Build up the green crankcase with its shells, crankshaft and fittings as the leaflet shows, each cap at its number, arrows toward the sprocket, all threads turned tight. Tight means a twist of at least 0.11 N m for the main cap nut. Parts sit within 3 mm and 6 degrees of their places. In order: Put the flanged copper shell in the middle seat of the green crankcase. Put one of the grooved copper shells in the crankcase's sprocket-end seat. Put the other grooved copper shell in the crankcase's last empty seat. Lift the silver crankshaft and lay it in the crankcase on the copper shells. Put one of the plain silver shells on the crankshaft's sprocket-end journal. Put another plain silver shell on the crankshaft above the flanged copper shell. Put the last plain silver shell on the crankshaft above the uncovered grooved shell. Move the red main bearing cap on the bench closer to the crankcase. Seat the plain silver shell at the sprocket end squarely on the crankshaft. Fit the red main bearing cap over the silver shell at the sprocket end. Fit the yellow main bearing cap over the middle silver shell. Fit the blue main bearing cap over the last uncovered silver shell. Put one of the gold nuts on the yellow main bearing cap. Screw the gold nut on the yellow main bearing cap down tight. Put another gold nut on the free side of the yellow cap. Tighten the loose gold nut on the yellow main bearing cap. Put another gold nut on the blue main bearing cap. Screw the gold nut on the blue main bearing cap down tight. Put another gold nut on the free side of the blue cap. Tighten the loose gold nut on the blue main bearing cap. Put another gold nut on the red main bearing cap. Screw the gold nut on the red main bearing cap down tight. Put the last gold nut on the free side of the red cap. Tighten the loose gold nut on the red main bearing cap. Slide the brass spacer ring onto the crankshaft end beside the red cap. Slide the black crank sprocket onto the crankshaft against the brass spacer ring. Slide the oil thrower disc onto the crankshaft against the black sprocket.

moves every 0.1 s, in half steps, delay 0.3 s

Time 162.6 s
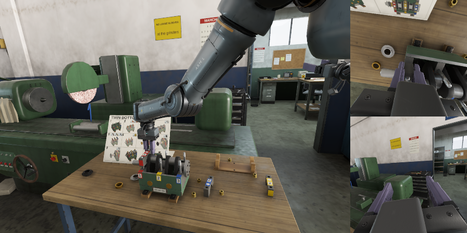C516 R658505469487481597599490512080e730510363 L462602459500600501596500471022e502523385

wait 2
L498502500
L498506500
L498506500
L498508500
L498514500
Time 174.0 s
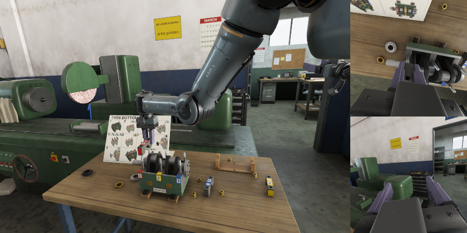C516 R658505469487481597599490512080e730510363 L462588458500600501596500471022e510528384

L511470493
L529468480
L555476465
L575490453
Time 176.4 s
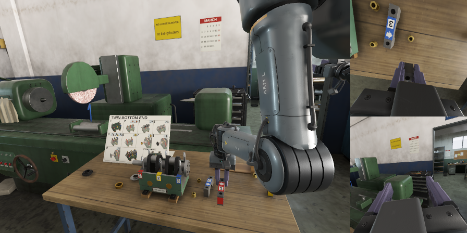C516 R658505469487481597599490512080e730510363 L540617407501600502596500471022e543539318

hold
hold
hold
L498510498498500502500
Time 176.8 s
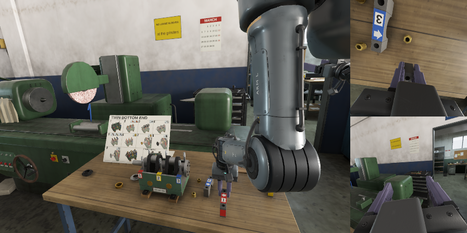C516 R658505469487481597599490512080e730510363 L541627406501600502596500471022e540540320

L498522498496500503500
L498528500
L498526502
L498516500
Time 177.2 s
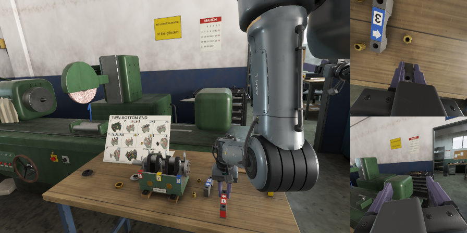C516 R658505469487481597599490512080e730510363 L541630406500600501596500471022e538540321

hold
hold
L500496500
hold
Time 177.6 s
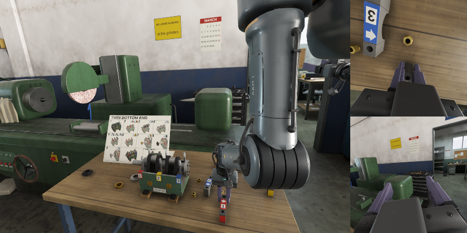C516 R658505469487481597599490512080e730510363 L541634406500600501596501471022e538541323

L500500500
L500502500
L500502500
L500502500
L500500500500500500500
L500498500498500500500
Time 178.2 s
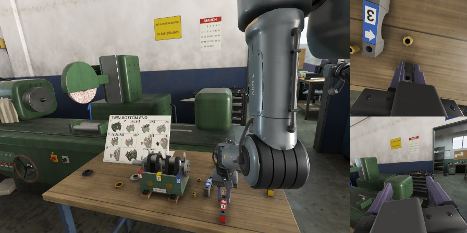C516 R658505469487481597599490512080e730510363 L541634406500600501596500471022e538541323

L500498500500500500500
hold
hold
hold
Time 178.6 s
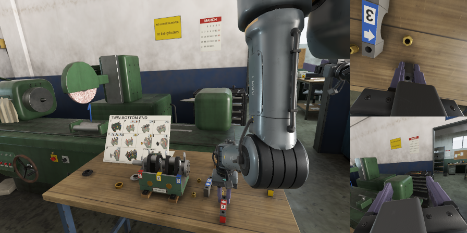C516 R658505469487481597599490512080e730510363 L541634406500600500596500471022e538541323

hold
L500500500500500500514
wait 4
L498500500
hold
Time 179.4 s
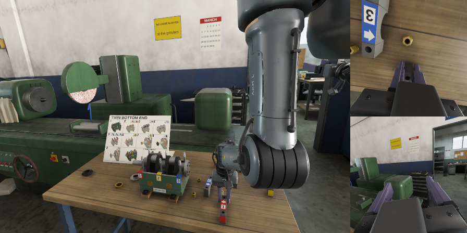C516 R658505469487481597599490512080e730510363 L541634406500600500596500471026e538541323

L500486500
L500468500
L500456500
L500448500
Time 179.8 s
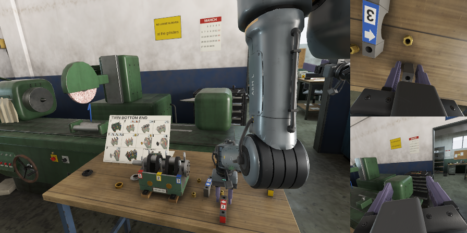C516 R658505469487481597599490512080e730510363 L541634406500600501596500471036e538541323

L489442509
L471438520
L453438532
L442438539
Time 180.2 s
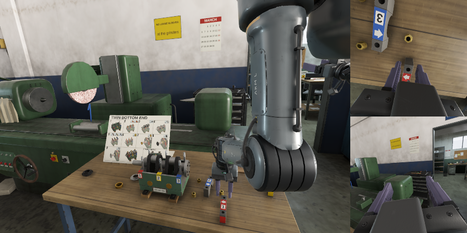C516 R658505469486481597599490512080e730510363 L541623406500600501596500471036e540540320

L438440542
L436444544
L434446546
L432446546500498500500
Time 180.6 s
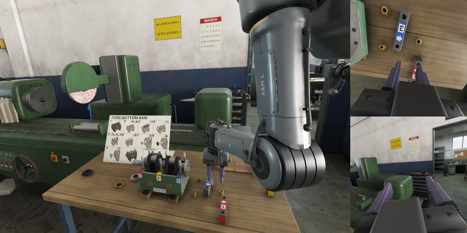C516 R658505469487481597599490512080e730510363 L530610413500600501596500471036e546542326

L430450545
L429454547
L436468544
L447484535
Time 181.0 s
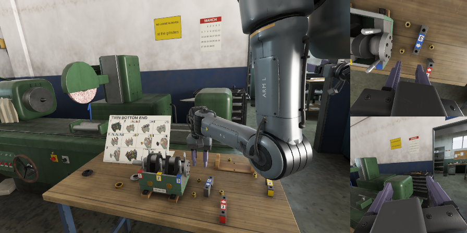C516 R658505469487481597599490512080e730510363 L515598423501600501596500471036e548544341

L465504522
L483518510
L496518503
hold
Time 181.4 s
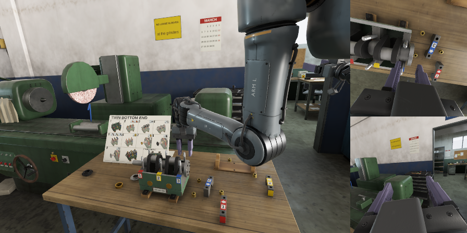C516 R658505469487481597599490512080e730510363 L503592432501600501596500471036e544544351

L500502500
hold
L500500500500500500464
L494496503
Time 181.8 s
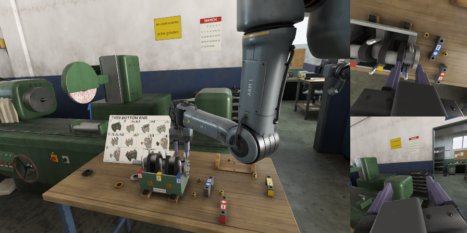C516 R658505469487481597599490512080e730510363 L501595433500600501596500471036e542544352

L483492506
L458492515
L430496523
L411498533
L405498534
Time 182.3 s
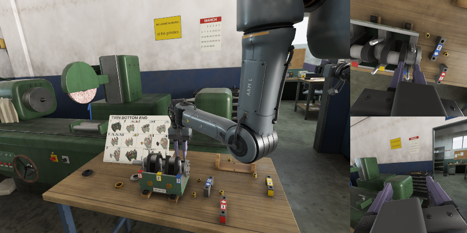C516 R658505469487481597599490512080e730510363 L499594434500600501596500471016e541544354

L403498534498500502500
L401498533
L409498531
L422498526
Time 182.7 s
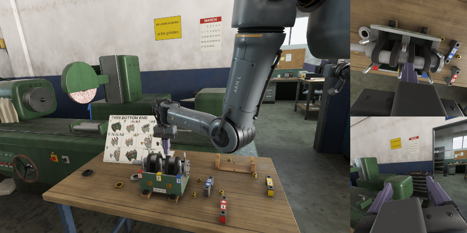C516 R658505469487481597599490512080e730510363 L479594441501600500596500471000e527540368

L449506518
L477514507
L496516501
hold
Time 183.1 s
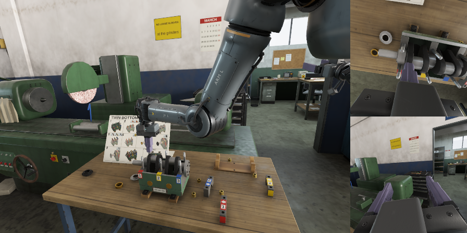C516 R658505469486481597599490512080e730510363 L461594447500600499596500471000e516534376

L498500500
hold
hold
L500510500
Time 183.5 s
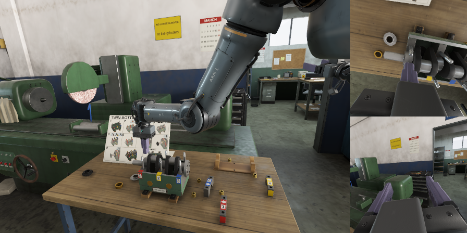C516 R658505469487481597599490512080e730510363 L458596448500600499596500471000e513532377

L500520502
L500526500
L498526500
L500522500
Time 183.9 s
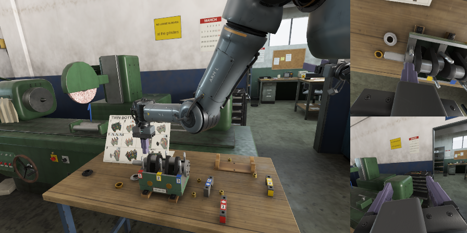C516 R658505469487481597599490512080e730510363 L458598448500600499596500471000e512532377

L500514500
L500508500
L500506500
L500508498
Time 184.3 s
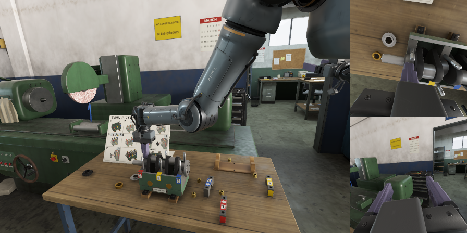C516 R658505469487481597599490512080e730510363 L458603448500600499596500471000e511532377

L501508494
L501510492
L499510492
L499510490
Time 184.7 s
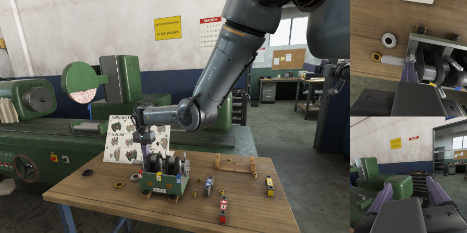C516 R658505469487481597599490512080e730510363 L458603448500600500596500471000e511532377

L500512488
hold
hold
L500512486
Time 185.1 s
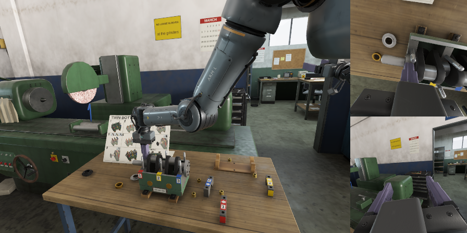C516 R658505470487481597599490512080e730510363 L458603448500600500596500471000e511532377

L498510484
L498510482
L498510482
hold
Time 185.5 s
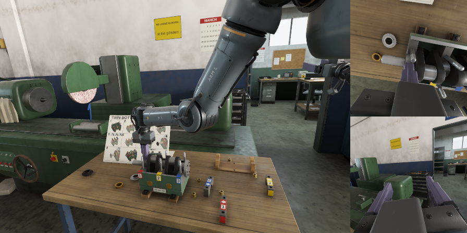C516 R658504470487481597599490512080e730510363 L458603448500600501596500471000e512532377

hold
hold
hold
L499496492
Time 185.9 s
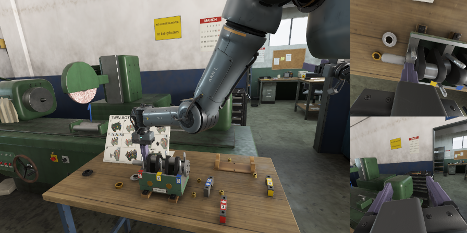C516 R658504470487481597599490512080e730510363 L457603447500600501596500471000e512532376

L499480496
L495466505
L491462509
L489466505
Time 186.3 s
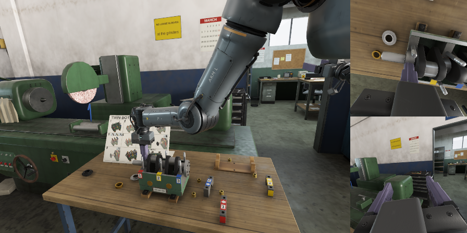C516 R658505469486481597599490512080e730510363 L457601445500600500596500471000e512532376

L492472503
L496484501
hold
hold
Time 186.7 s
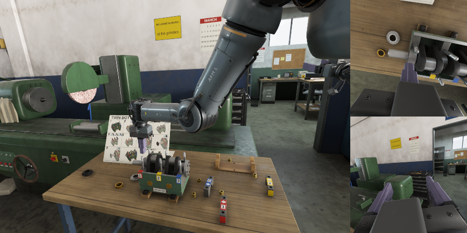C516 R658505469486481597599490512080e730510363 L455594447500600500596500471000e511532377

hold
L498500502500514500540
L498500502500532500540
L498500502500550498540
L496500501500564498540
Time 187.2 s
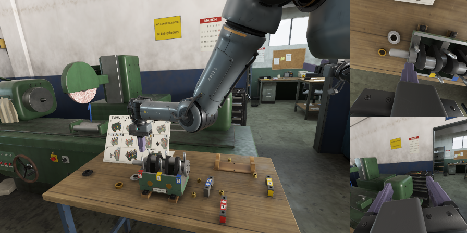C516 R658505469487481597599490512080e730510363 L455593447500600500595500470000e511531378

L494500503500572500540
L496500503500574500540
L497502504500574500528
L496504503500574500500
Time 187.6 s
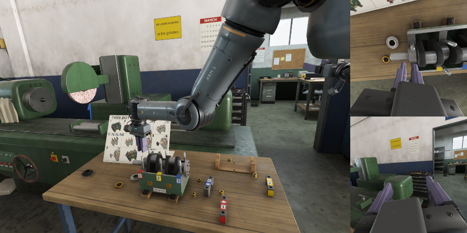C516 R658505469487481597599490512080e730510363 L454593447500600500579500439022e509530378

L496506503500572498500
L496506503500572498500
L496510501502568500500
L496516501502560500500
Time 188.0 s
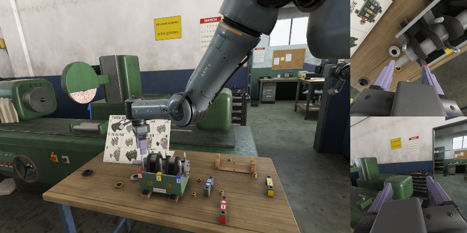C516 R658505469486481597599490512080e730510363 L453594448500600500526500404064e502526379

L498524500500542500500
L498528502500522500500e492492501
L500532500500510498500e498496502
L502532500e496496501
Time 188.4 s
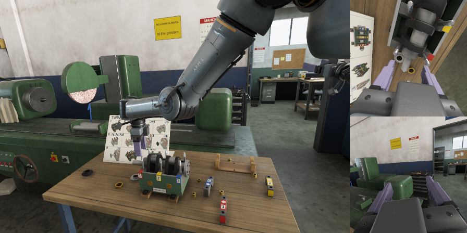C516 R658505469486481597599490512080e730510363 L452596449500600501482501402064e497523379

L500518500
hold
hold
hold
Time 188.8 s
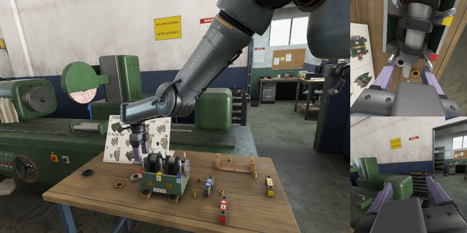C516 R658505469487481597599490512080e730510363 L452603449501600501471501404064e495521380

hold
hold
hold
L502500500
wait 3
L502506502492500503495
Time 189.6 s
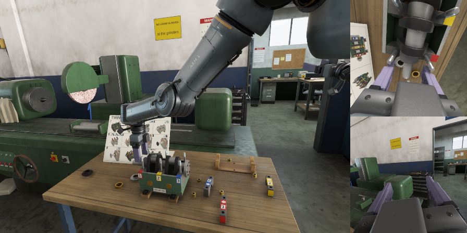C516 R658505469487481597599490512080e730510363 L453603449501600501471501404064e496521380

L504514503483498506500
L503514504483498506500
L502514500485500506500
L500514498491500505500
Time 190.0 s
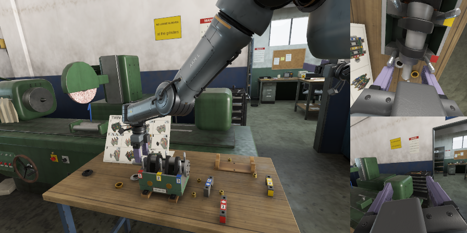C516 R658505469487481597599490512080e730510363 L453605449499600495472494404064e495519383

L500514498
hold
L500502500
hold
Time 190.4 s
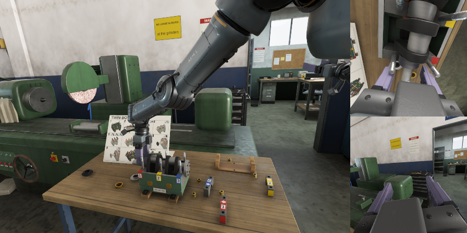C516 R658505469487481597599490512080e730510363 L453608449496599487472487405059e496517387

hold
L500500500500500500460
L500500500500500500460
L500500500500500500460
hold
L500500500500500500460
L500500500498500500490
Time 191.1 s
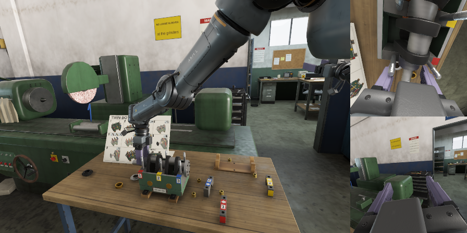C516 R658505469487481597599490512080e730510363 L453608449495599488472487405059e496517387

L500500500500500500490
L500498500504500499490
L502498500504500497500
L502498500504502497500
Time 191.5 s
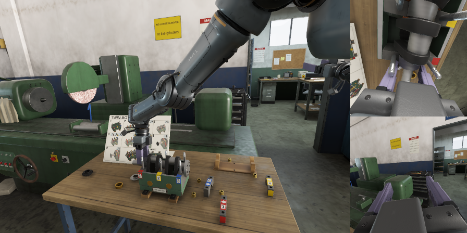C516 R658505469487481597599490512080e730510363 L453608449496599487472486405049e496516388

L500498500506502499500
L500500498506500499500
L500502498508500497500
L498500500508500497500
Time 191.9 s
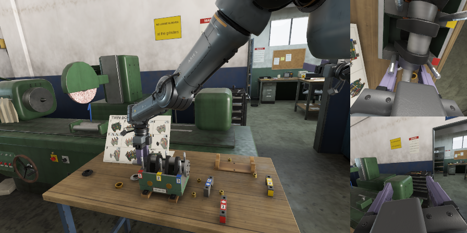C516 R658505469486481597599490512080e730510363 L453608449497600491471490405049e495518385

L499502496508500497500
L500500498508500497500
L500500498
L498500500502500498500
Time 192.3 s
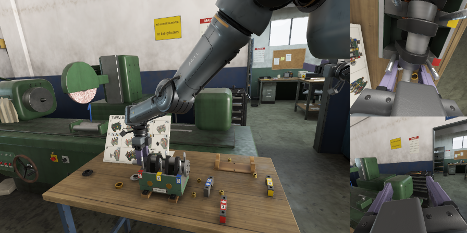C516 R658505469486481597599490512080e730510363 L453608449499600497471496404049e495520382

hold
hold
hold
L500502500500500502500
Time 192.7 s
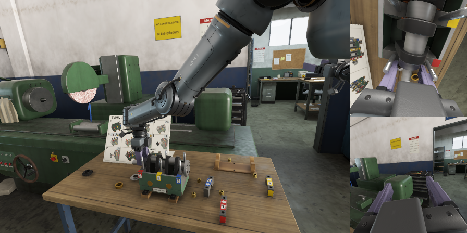C516 R658505469486481597599490512080e730510363 L453608448500600500471500404049e495521381

L500504500
L502506500
L500506500
L500508500
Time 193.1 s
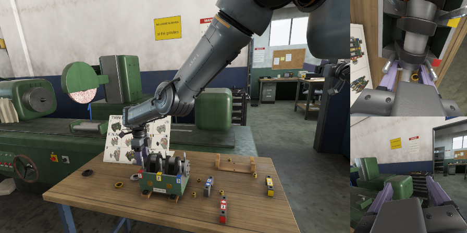C516 R658505469487481597599490512080e730510363 L453609448500600500471500404049e495521381

L500510498
L500512498
hold
L503514496
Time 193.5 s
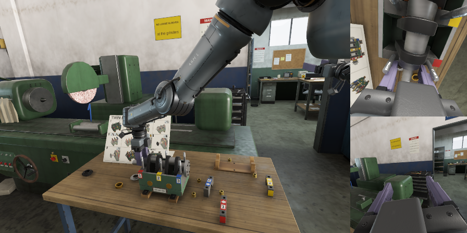C516 R658505469487481597599490512080e730510363 L453609449500600500471500404049e495520381

hold
hold
hold
L507512495
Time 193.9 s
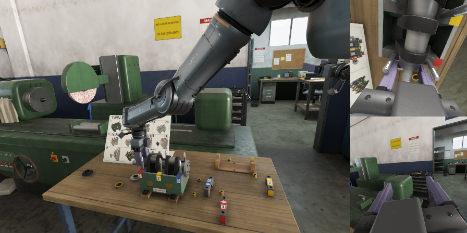C516 R658505469487481597599490512080e730510363 L453609449500600500471500404049e495520382

L507512493
L509512493
L509512491
L511514491
L511516489
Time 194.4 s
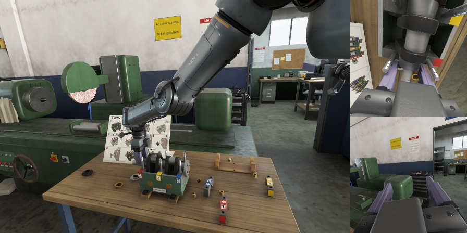C516 R658505469487481597599490512080e730510363 L453609449500600500471500404049e495520381

L511518489
L512520487
L512522487
L512522487
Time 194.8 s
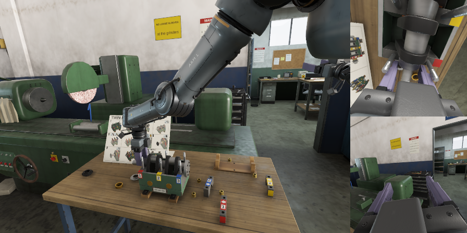C516 R658505470487481597599490512080e730510363 L453609449500600502472501404049e495521380

hold
L512520487
hold
hold
